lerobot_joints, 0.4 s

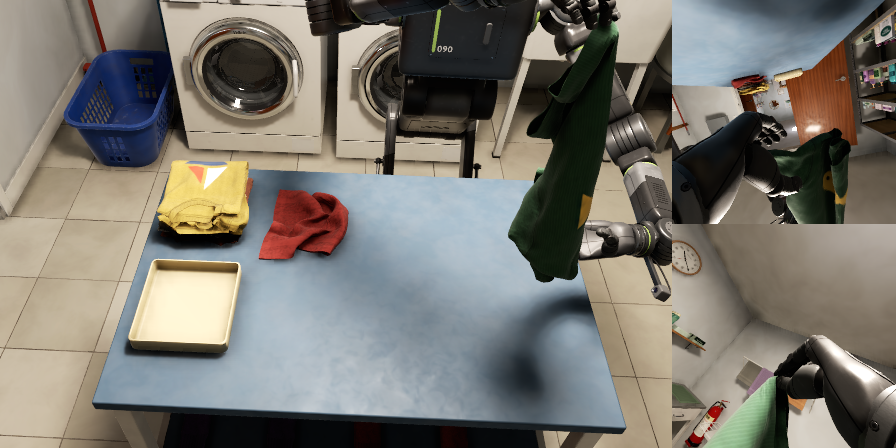R joints 116 15 -76 63 53 -15 43, 646 72 652, 71 61 -34, 23 25 94, 0, tips 15 42 125, 22 53 126, 5 52 126, -12 47 121, -28 49 109. L joints 48 30 -28 55 142 -75 114, 615 175 218, 38 -60 70, 18 79 58, 64, tips 15 -7 124, 21 -86 125, 4 -86 125, -13 -87 121, -28 -89 109. Torso joints 286. Base. Camera 1386 -215 1034, -68 -4 -73, -7 100 2
{"right_j1.pos": 116.0, "right_j2.pos": 14.9, "right_j3.pos": -75.9, "right_j4.pos": 62.7, "right_j5.pos": 53.2, "right_j6.pos": -14.9, "right_j7.pos": 42.6, "right_grip.pos": 0, "right_thumb_x.pos": 15.0, "right_thumb_y.pos": 41.6, "right_thumb_z.pos": 124.8, "right_index_x.pos": 21.6, "right_index_y.pos": 52.7, "right_index_z.pos": 126.4, "right_middle_x.pos": 5.5, "right_middle_y.pos": 51.9, "right_middle_z.pos": 125.7, "right_ring_x.pos": -12.2, "right_ring_y.pos": 47.0, "right_ring_z.pos": 121.2, "right_little_x.pos": -28.0, "right_little_y.pos": 49.0, "right_little_z.pos": 109.2, "left_j1.pos": 48.1, "left_j2.pos": 29.6, "left_j3.pos": -28.1, "left_j4.pos": 55.1, "left_j5.pos": 141.9, "left_j6.pos": -75.5, "left_j7.pos": 113.8, "left_grip.pos": 67, "left_thumb_x.pos": 15.0, "left_thumb_y.pos": -6.7, "left_thumb_z.pos": 124.3, "left_index_x.pos": 21.0, "left_index_y.pos": -86.1, "left_index_z.pos": 125.1, "left_middle_x.pos": 3.8, "left_middle_y.pos": -86.1, "left_middle_z.pos": 124.9, "left_ring_x.pos": -12.9, "left_ring_y.pos": -87.4, "left_ring_z.pos": 121.4, "left_little_x.pos": -27.5, "left_little_y.pos": -89.0, "left_little_z.pos": 108.9, "t1.pos": 286.5, "forward.pos": 0.0, "left.pos": 0.0, "turn_left.pos": 0.0}

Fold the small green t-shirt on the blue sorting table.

{"right_j1.pos": 116.1, "right_j2.pos": 14.9, "right_j3.pos": -76.0, "right_j4.pos": 62.6, "right_j5.pos": 53.4, "right_j6.pos": -14.8, "right_j7.pos": 42.6, "right_grip.pos": 0, "right_thumb_x.pos": 22.1, "right_thumb_y.pos": 87.9, "right_thumb_z.pos": 94.4, "right_index_x.pos": 18.2, "right_index_y.pos": 23.8, "right_index_z.pos": 111.1, "right_middle_x.pos": 4.9, "right_middle_y.pos": 38.0, "right_middle_z.pos": 117.8, "right_ring_x.pos": -12.2, "right_ring_y.pos": 47.4, "right_ring_z.pos": 121.2, "right_little_x.pos": -27.9, "right_little_y.pos": 49.8, "right_little_z.pos": 109.2, "left_j1.pos": 50.6, "left_j2.pos": 26.0, "left_j3.pos": -27.0, "left_j4.pos": 52.3, "left_j5.pos": 140.8, "left_j6.pos": -77.4, "left_j7.pos": 123.0, "left_grip.pos": 67, "left_thumb_x.pos": 15.0, "left_thumb_y.pos": -6.5, "left_thumb_z.pos": 124.3, "left_index_x.pos": 21.0, "left_index_y.pos": -86.3, "left_index_z.pos": 125.1, "left_middle_x.pos": 3.8, "left_middle_y.pos": -86.3, "left_middle_z.pos": 125.0, "left_ring_x.pos": -12.8, "left_ring_y.pos": -87.5, "left_ring_z.pos": 121.4, "left_little_x.pos": -27.4, "left_little_y.pos": -89.0, "left_little_z.pos": 108.8, "t1.pos": 285.8, "forward.pos": 0.1, "left.pos": -0.1, "turn_left.pos": 0.0}
